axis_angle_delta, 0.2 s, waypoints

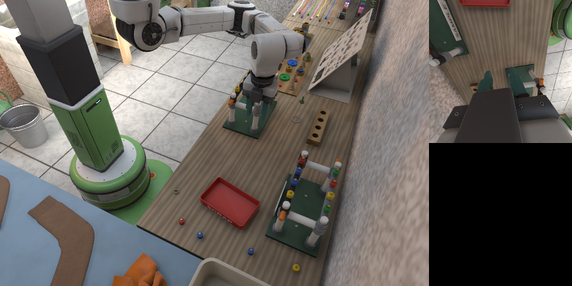R 690 49 227, 0 -1 -100, -100 0 0, 39. Base. Camera 864 -630 837, -29 61 -74, 90 43 1

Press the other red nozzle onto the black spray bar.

position: -0.2 -0.5 -0.2; rotation: 0.73 0.68 0.04 0.1
base: 0.0 0.0 0.0
